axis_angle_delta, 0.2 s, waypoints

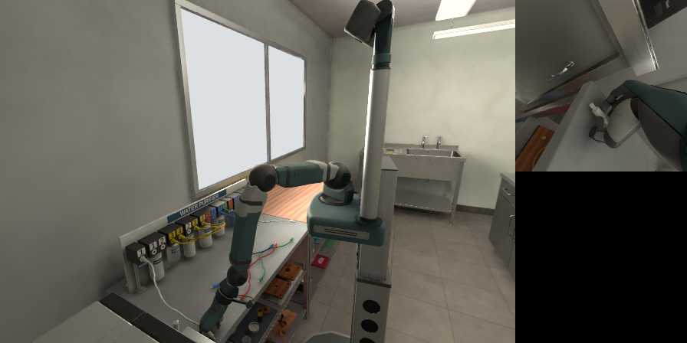R 434 437 0, 27 -10 -96, 33 94 -1, 3, tips 18 33 104, 19 60 105, 6 43 73. Base. Camera -4 1002 768, 37 -90 -25, -93 -37 -4

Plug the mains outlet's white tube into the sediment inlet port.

position: 0.0 0.0 -0.1; rotation: -0.38 -0.72 -0.57 0.1; gripper: 0.4; thumb: 0.0 -0.4 0.2; index: -0.1 0.5 0.3; middle: 0.0 0.0 0.2
base: 0.0 0.0 0.0
